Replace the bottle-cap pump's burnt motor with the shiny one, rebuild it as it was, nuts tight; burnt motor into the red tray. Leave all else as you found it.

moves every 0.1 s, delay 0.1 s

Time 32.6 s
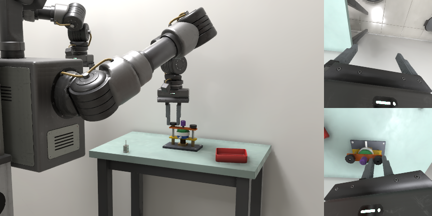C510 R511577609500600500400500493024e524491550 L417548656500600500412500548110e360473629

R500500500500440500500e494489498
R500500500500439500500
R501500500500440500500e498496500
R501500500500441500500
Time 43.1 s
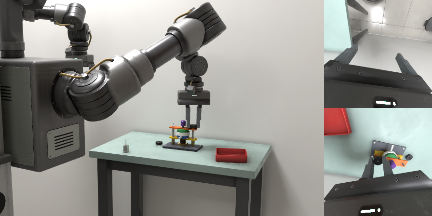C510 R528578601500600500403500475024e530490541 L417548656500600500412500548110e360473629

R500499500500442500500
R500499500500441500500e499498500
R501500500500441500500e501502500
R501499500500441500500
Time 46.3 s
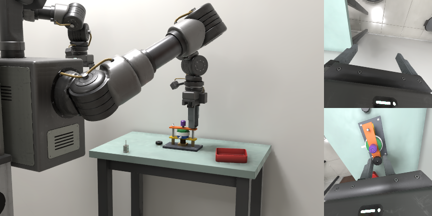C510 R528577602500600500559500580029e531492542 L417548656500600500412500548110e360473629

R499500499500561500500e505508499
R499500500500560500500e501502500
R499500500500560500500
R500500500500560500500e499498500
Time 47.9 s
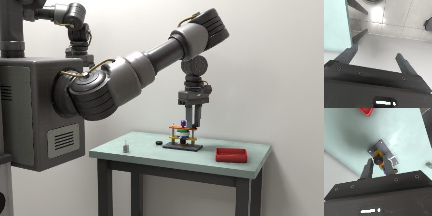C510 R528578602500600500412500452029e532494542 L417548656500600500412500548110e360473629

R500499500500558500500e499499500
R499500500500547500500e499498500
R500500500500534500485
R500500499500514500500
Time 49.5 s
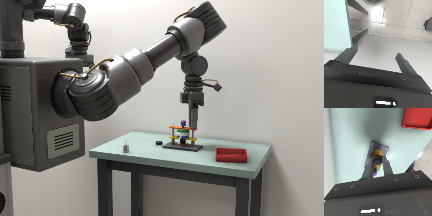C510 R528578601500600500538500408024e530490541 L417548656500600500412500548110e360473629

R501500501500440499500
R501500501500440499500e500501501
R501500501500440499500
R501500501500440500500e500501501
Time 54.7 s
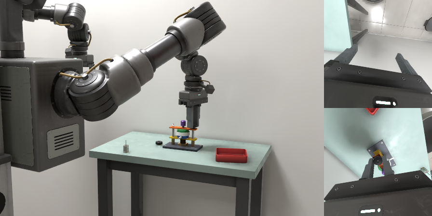C510 R528577601500600500452500412024e529490541 L417548656500600500412500548110e360473629

R501500500500440500500
R501500501500439500500e501501500
R501500501500440499500
R501500501500440499500e501502500
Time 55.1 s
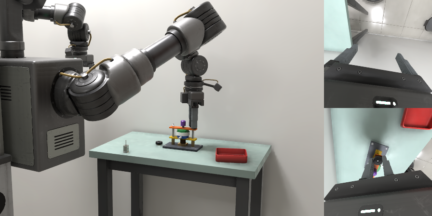C510 R528577601500600500538500408024e530490541 L417548656500600500412500548110e360473629

R501500501500440499500
R501500501500440500500e500501500
R501500501500441500500
R501500501500441499500e500500500
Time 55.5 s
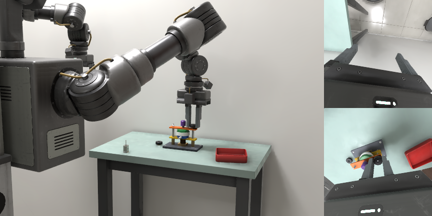C510 R528577601500600500596500472024e529490541 L417548656500600500412500548110e360473629

R500500501500440500500
R500500501500440500500e500500500
R500500501500440500500e501502500
R500500501500440500500e501501500
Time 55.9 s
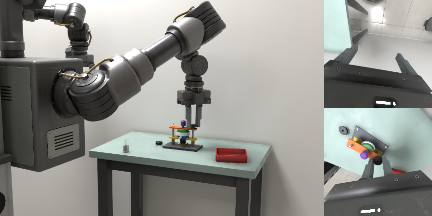C510 R528577601500600500582500557024e530490541 L417548656500600500412500548110e360473629

R500500501500440500500e500500500
R500500501500439500500
R500500501500441500500
R500500501500452500500e499499500
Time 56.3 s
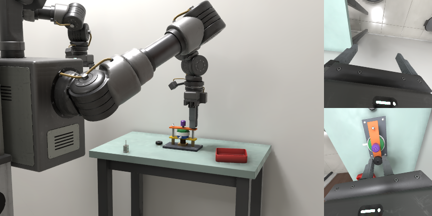C510 R528577601500600500508500600024e528488542 L417548656500600500412500548110e360473629

R500500501500466500500
R500500501500481500500
hold
hold
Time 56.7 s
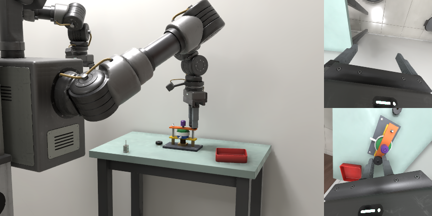C510 R528577601500600500475500597024e528489542 L417548656500600500412500548110e360473629

R500500500500505500510
R500500500500513500505
R500500500500532500500
R499500500500550500500
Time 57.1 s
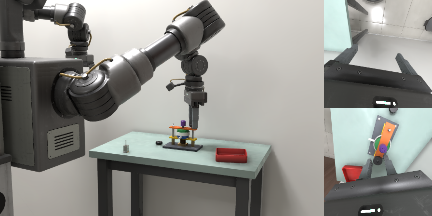C510 R528577602500600500498500600029e529490542 L417548656500600500412500548110e360473629

R500500500500559500500
R500500500500560500500
R500500500500560500500e504506499
R500500500500560500500e501501499
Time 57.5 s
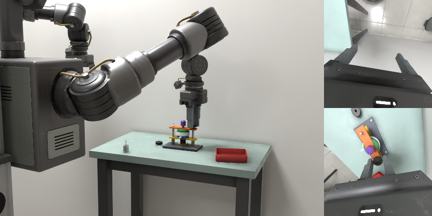C510 R528577602500600500568500573029e531493542 L417548656500600500412500548110e360473629

R500499500500560500500
R500499500500560500500e500499499
R500500500500560500500
R499500500500561499500e498496499
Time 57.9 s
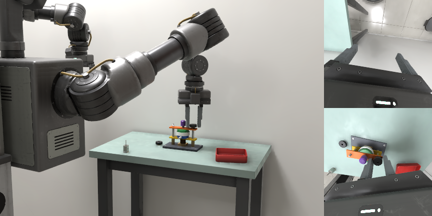C510 R528577602500600500598500481029e532494541 L417548656500600500412500548110e360473629

R500500500500560500500
R500499500500559500500e499498499
R500500499500559500500
R499499500500560500500e499498500
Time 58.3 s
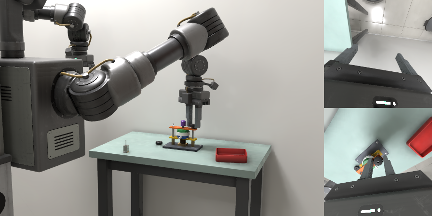C510 R528577602500600500547500412029e532494541 L417548656500600500412500548110e360473629

R500500500500560500500e499498500
R500500500500560500500e500500500
R500501500500560500500e500500500
R500500500500560500500
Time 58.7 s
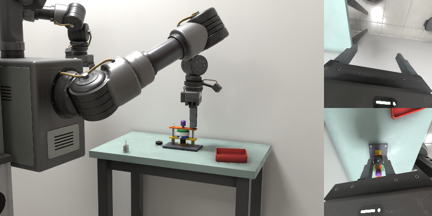C510 R528577602500600500461500408029e532494541 L417548656500600500412500548110e360473629

R500499500500560500500e499499500
R500500500500559500500
R499499500500560500500e498497500
R500500499500558500500
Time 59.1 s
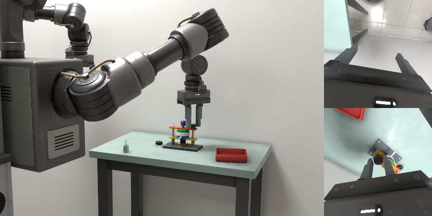C510 R528577602500600500404500473029e532494542 L417548656500600500412500548110e360473629

R500499500500548500500e502502500
R500501500500534500485e501501500
R500500500500514500500
R499500500500493500500
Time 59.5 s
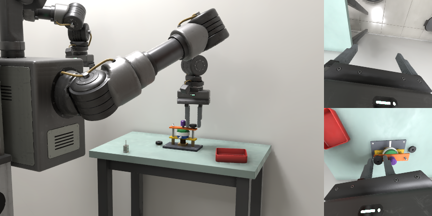C510 R528577602500600500403500523025e532494542 L417548656500600500412500548110e360473629

R500499500500470500500e496493499
R500499500500450500500
R500499500500441500500
R500499500500440500500
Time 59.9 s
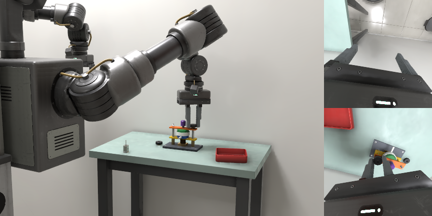C510 R528577602500600500404500471024e531492542 L417548656500600500412500548110e360473629

R501499500500441500500
R501499500500440500500e498497500
R501499500500440500500e501501500
R501499500500440500500
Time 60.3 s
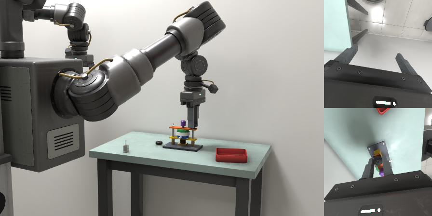C510 R528577601500600500472500404024e530490541 L417548656500600500412500548110e360473629

R501499500500440500500e500500500
R501499501500440499500
R501499501500440499500e501501500
R501499501500439499500
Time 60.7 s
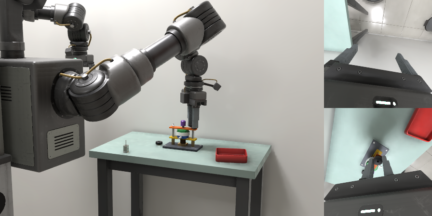C510 R528577601500600500558500418024e530490541 L417548656500600500412500548110e360473629

R501499501500440500500e501501500
R501499501500440500500
R501499501500440500500e500501500
R501499501501439500500
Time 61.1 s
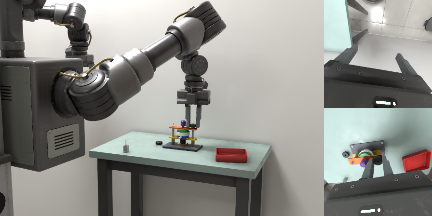C510 R528577601500600500600500494024e530490541 L417548656500600500412500548110e360473629

R500499502500440500500e500501500
R500499501500440500500
R500498501500441500500e500500500
R500498501500440500500
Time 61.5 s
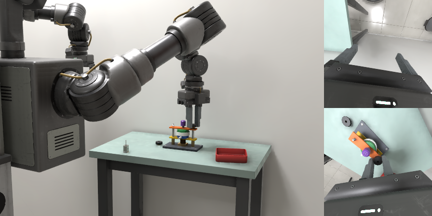C510 R528577601500600499567500574024e529490541 L417548656500600500412500548110e360473629

R500497501500440500500e501501499
R499497501500442500500
R499497501500453500500
R499496501500465500500
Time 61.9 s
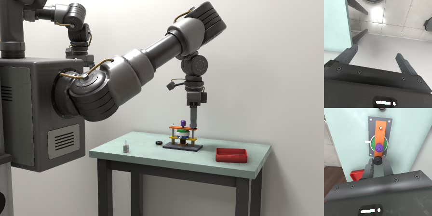C510 R528577601500600500492500600024e529489541 L417548656500600500412500548110e360473629

R499496501500481500500
R499496500500493500500
hold
hold
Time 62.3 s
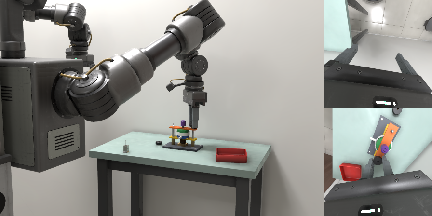C510 R528577601500600500475500597024e528488541 L418548656500600500412500548110e360473629

R499498500500505500510
R499499500500513500505
R499499500500532500500
R500501500500550500500
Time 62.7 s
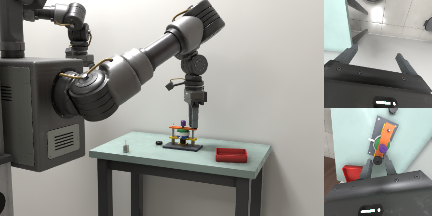C510 R528577602500600500499500600029e529490541 L417548656500600500412500548110e360473629

R501501500500558500500
R501501500500560500500
R500500499500559500500
R499500499501560500500e501500499
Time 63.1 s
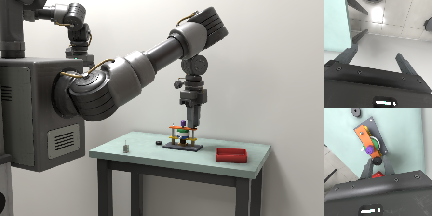C510 R528577602500600500568500573029e531493542 L417548656500600500412500548110e360473629

R499500500501560500500
R500499500500559500500e499498500
R500500500500560500500e499499501
R500499500500561500500e499498500
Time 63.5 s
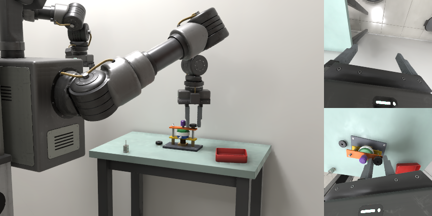C510 R528577602500600500598500481029e532493541 L417548656500600500412500548110e360473629

R500500499500560500500e500500500
R500500500500560500500e501502500
R500500500500560500500e500500500
R500500500500560500500
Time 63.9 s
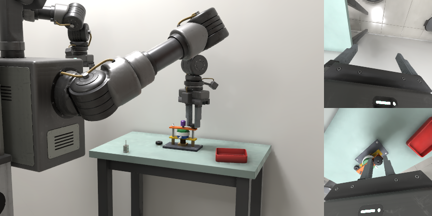C510 R528577601500600500547500412029e532494541 L417548656500600500412500548110e360473629

R499500500500560500500e499498500
R500500500500559500500
R500499500500559500500e499498499
R500500500500560500500e500500499
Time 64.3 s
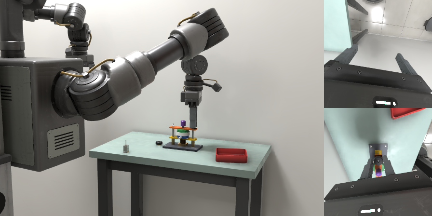C510 R528577602500600500461500408029e532494541 L417548656500600500412500548110e360473629

R500499500500561500500e498497500
R500500500500559500500e500500500
R499500500500560500500e500500500
R500500500500559500500e500500500
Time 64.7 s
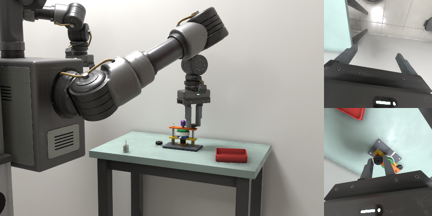C510 R528577602500600500404500473029e532494542 L417548656500600500412500548110e360473629

R500500500500547500500
R500500500500534500485
R500500500500514500500
R500500499500494500500
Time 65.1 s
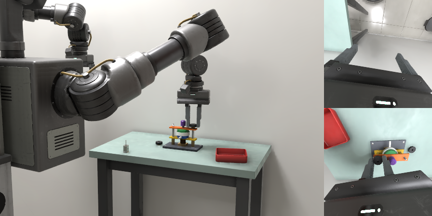C510 R528577602500600500403500523024e532495542 L417548656500600500412500548110e360473629

R500500499500470500500e496492499
R500499499500450500500
R500499499500441500500
R500500499500440500500e494490500
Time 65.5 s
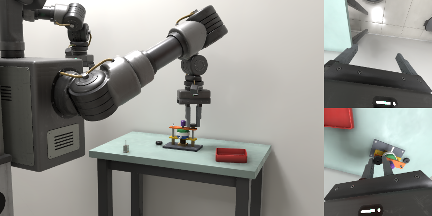C510 R528577602500600500408500461024e531492541 L417548656500600500412500548110e360473629

R501500500500440500500e496494500
R501499500500440500500
R501500500500441499500e500500500
R501500500500440499500
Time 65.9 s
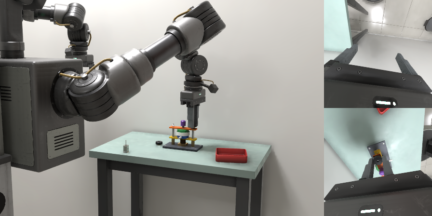C510 R528577601500600500473500404024e529490541 L417548656500600500412500548110e360473629

R502500500500440500500e501502500
R502499501500440500500
R502499501500440499500e501501500
R502499501501441499500
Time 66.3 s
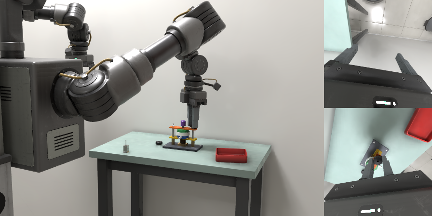C510 R528577601500600500558500418024e530490541 L417548656500600500412500548110e360473629

R501499501501440500500e500499500
R501499502500440499500e499500501
R501499502500439499500
R501499502501440500500e500500500
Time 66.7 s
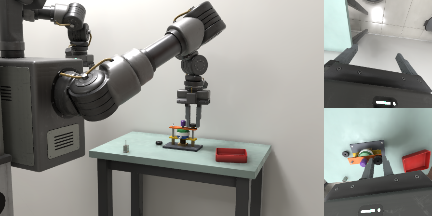C510 R528577601500600499600500494024e529489541 L417548656500600500412500548110e360473629

R500499502501440500500e502502499
R500499502501440500500e501501500
R500499502500440500500e500500500
R500498502500440500500
